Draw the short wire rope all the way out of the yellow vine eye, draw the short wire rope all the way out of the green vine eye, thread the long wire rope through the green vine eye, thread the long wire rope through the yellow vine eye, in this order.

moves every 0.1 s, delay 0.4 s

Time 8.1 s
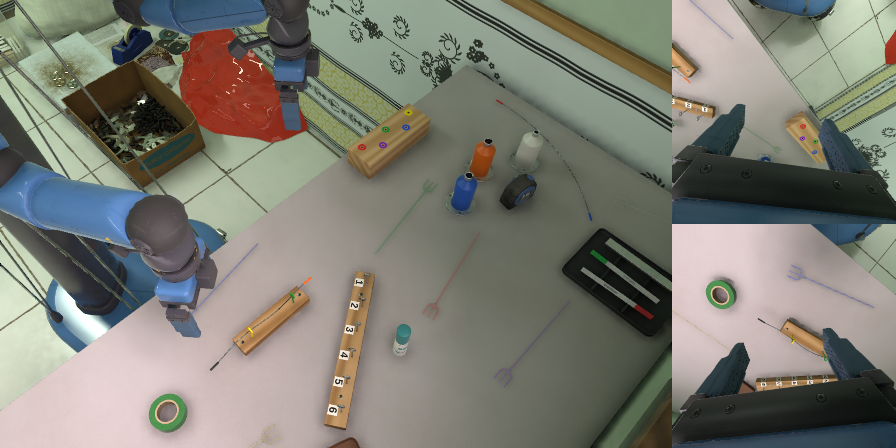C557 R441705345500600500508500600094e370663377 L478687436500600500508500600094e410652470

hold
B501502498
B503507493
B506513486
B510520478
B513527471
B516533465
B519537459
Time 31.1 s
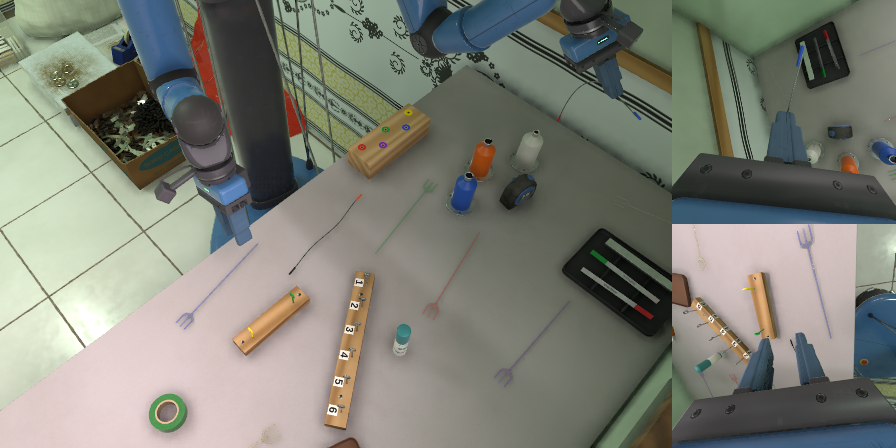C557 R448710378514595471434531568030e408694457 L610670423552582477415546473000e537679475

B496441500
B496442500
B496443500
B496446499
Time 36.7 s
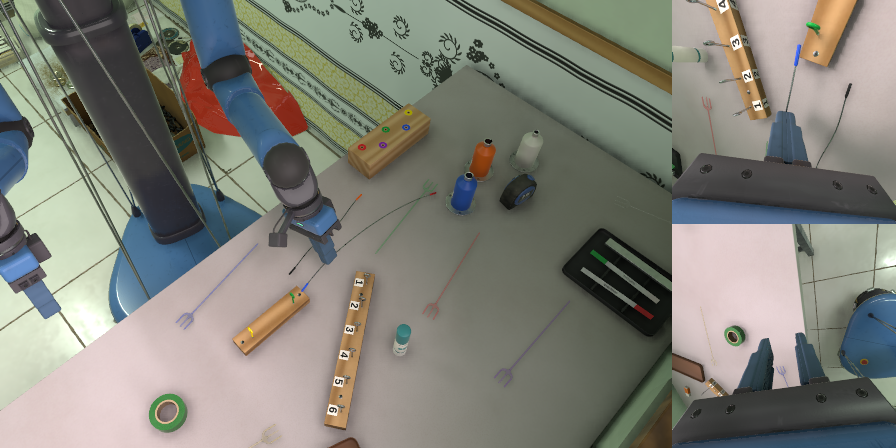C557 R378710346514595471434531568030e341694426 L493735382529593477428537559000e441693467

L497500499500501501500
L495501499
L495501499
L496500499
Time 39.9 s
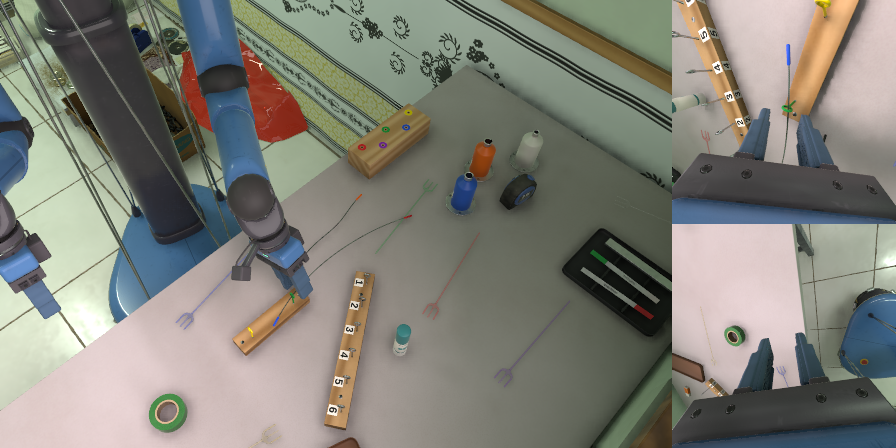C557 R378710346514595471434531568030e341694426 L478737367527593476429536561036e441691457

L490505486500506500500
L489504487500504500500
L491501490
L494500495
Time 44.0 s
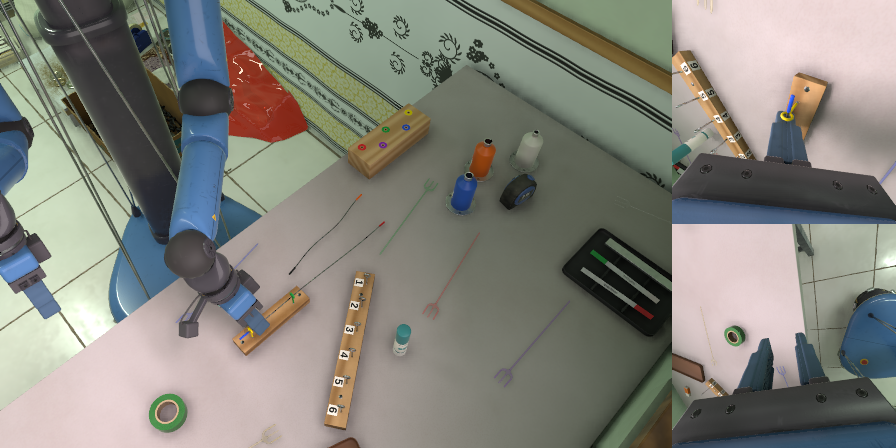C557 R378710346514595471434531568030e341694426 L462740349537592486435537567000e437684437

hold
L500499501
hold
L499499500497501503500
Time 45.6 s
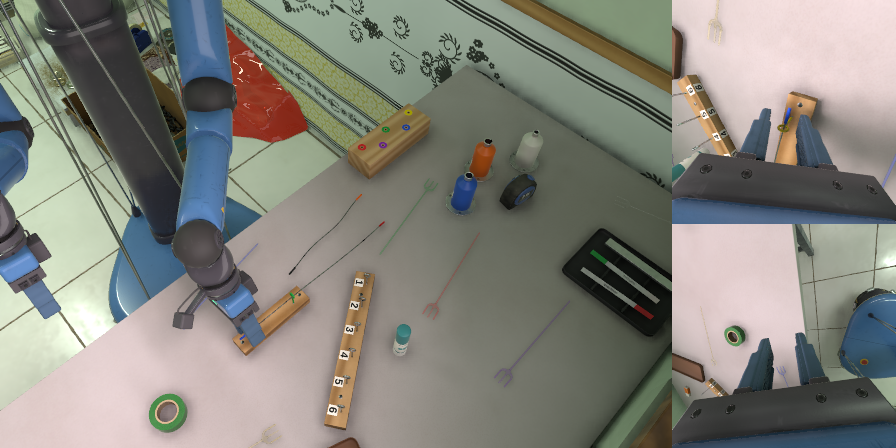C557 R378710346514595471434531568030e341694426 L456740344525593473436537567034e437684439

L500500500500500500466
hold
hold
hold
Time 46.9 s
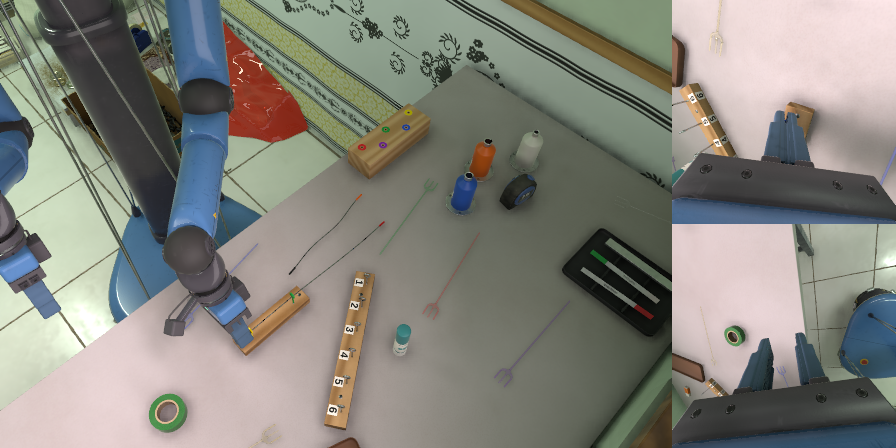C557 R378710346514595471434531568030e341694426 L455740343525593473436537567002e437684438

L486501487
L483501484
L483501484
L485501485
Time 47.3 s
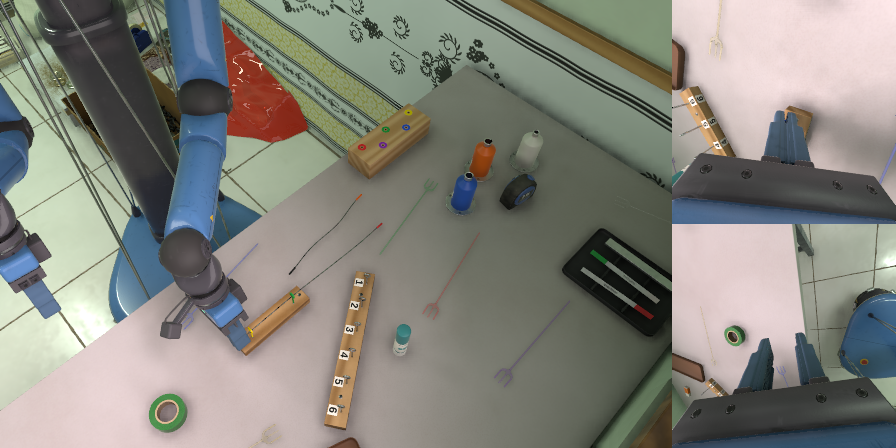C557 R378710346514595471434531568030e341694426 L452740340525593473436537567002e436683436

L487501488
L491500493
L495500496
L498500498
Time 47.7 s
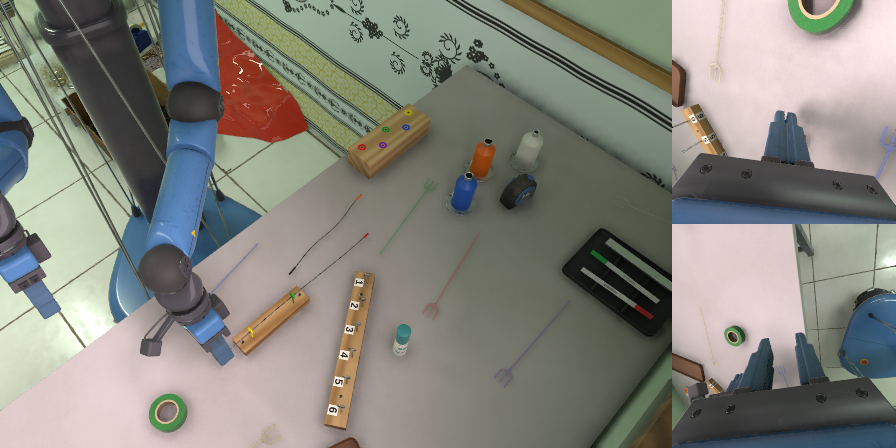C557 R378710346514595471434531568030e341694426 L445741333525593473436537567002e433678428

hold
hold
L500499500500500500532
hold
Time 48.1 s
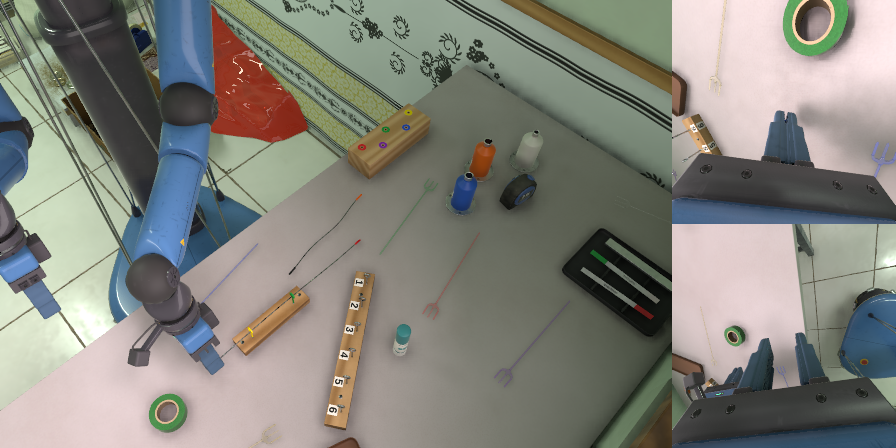C557 R378710346514595471434531568030e341694426 L443741331525593473436537567002e432676426

hold
hold
hold
hold
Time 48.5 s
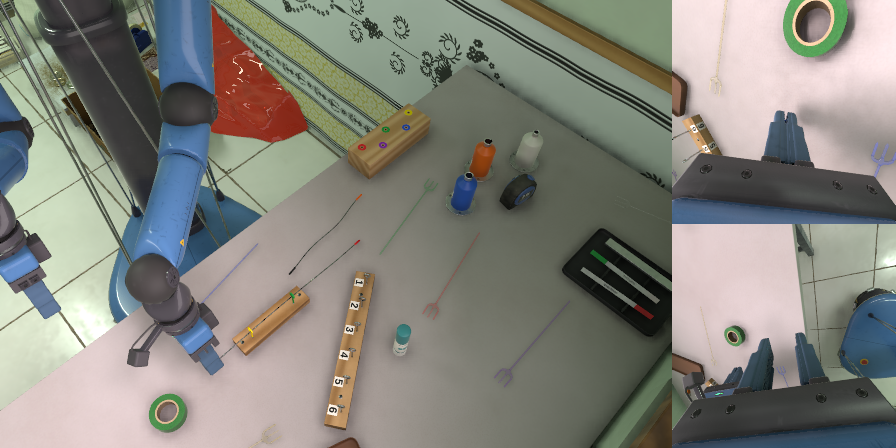C557 R378710346514595471434531568030e341694426 L443741331525593473436537567008e432676426

L500499501
L498493503
L496484504
L495471505
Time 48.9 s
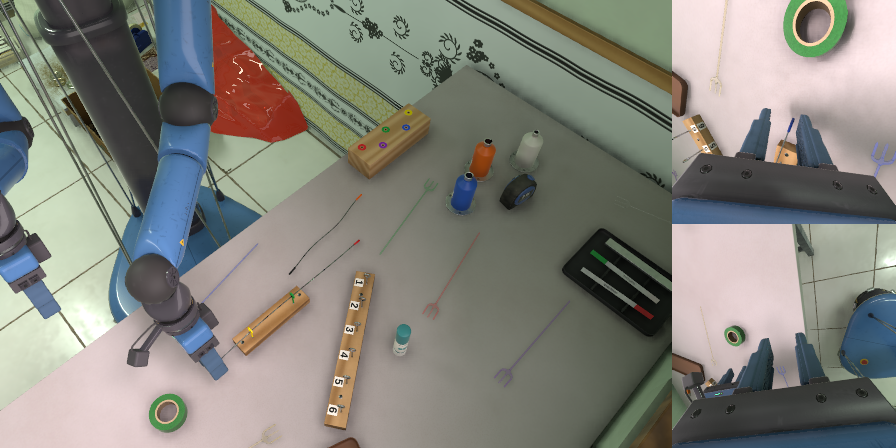C557 R378710346514595471434531568030e341694426 L443741331525593473436537567034e432676426

L495462506
L497458504
L499458501
L500467499
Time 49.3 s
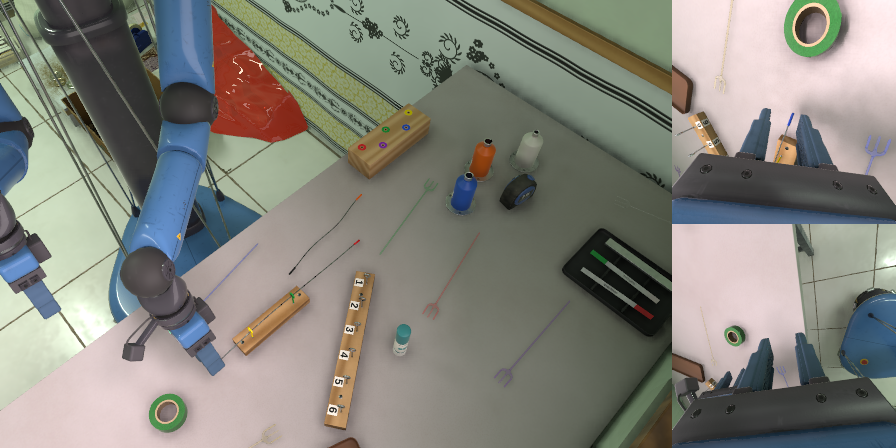C557 R378710346514595471434531568030e341694426 L441733332525593473436537567034e431678428

L500480499
L500491500
hold
hold
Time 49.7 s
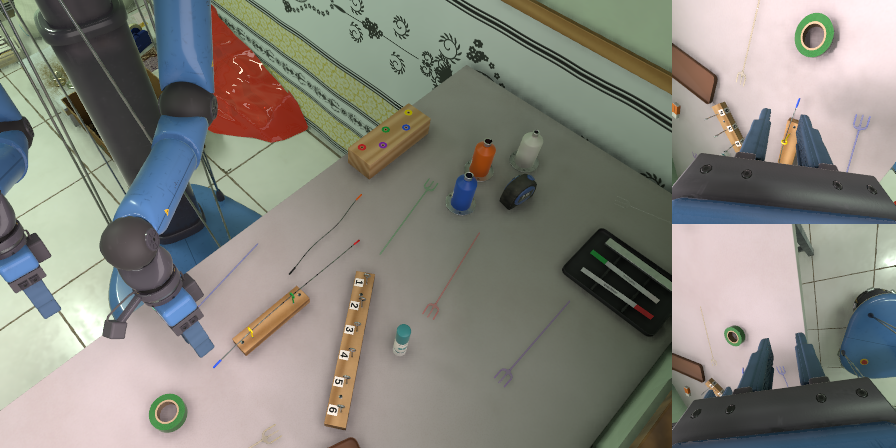C557 R378710346514595471434531568030e341694426 L440715333525593473436537567034e431677427

hold
hold
hold
hold
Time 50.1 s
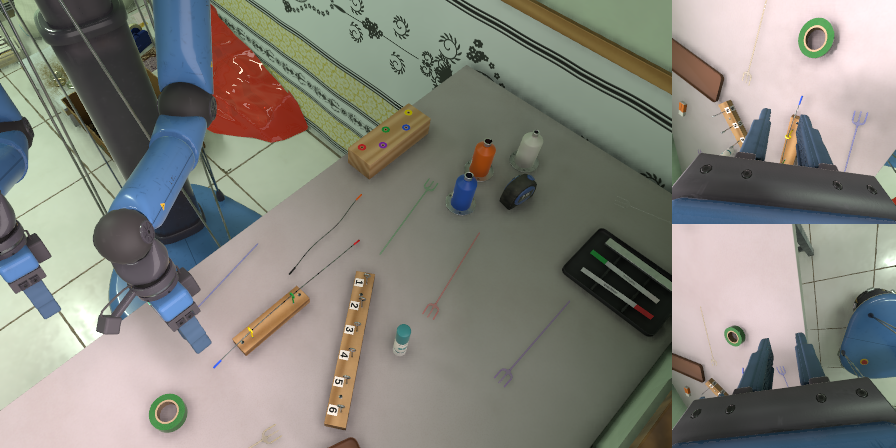C557 R378710346514595471434531568030e341694426 L440714333525593473436537567034e431677427

hold
hold
hold
hold
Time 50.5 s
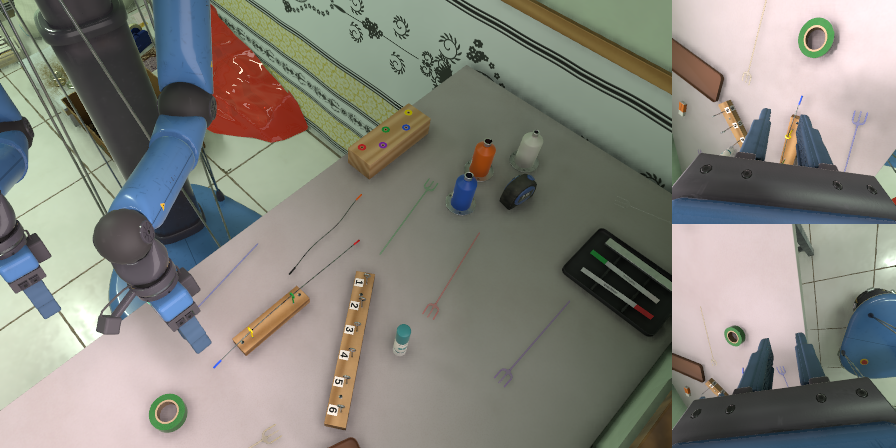C557 R378710346514595471434531568030e341694426 L440714333525593473436537567034e431677427

hold
hold
hold
hold
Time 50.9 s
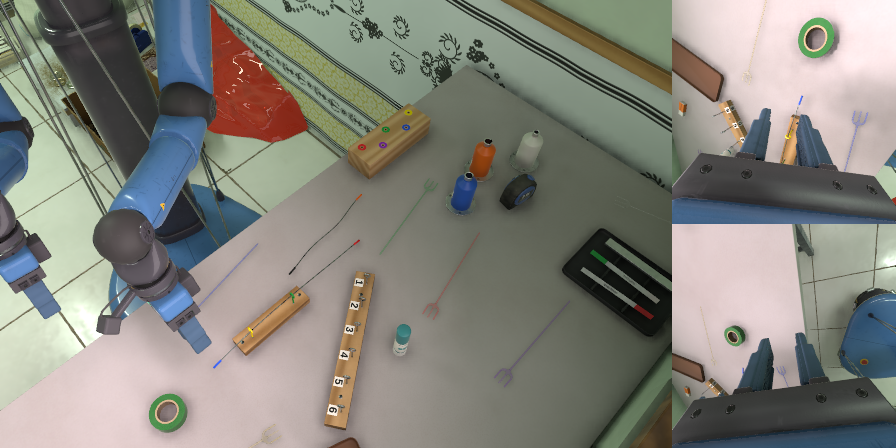C557 R378710346514595471434531568030e341694426 L440714333525593473436537567034e431677427

done
